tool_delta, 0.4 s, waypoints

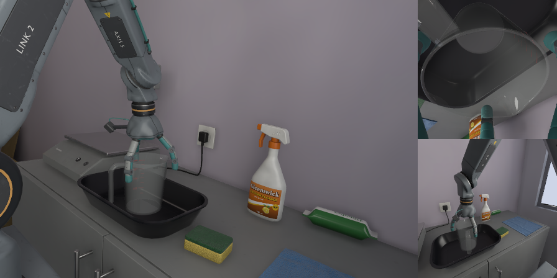R -147 244 733, 9 99 12, 39 -15 91, 136, tips 0 -76 147, 66 37 146, -66 37 147. Camera 1230, 2 20 98, 99 -10 0

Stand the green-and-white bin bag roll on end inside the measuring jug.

R489505453500500500501t500500500i500500500m499500500
